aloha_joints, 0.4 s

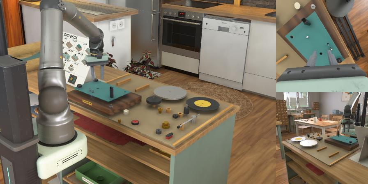R joints -53 29 -33 102 19 54 131, 487 236 150, 0 0 -100, -88 48 0, 37. Torso joints 507. Base. Camera -681 -1052 784, 70 60 -38, 66 -75 1
[-0.932, 0.506, -0.580, 1.788, 0.337, 0.943, 2.285, 0.34, 0.507, 0.000, 0.000, 0.000]

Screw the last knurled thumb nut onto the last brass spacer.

[-0.685, 0.455, -0.492, 1.816, 0.260, 0.939, 1.661, 0.39, 0.507, 0.000, 0.000, 0.000]
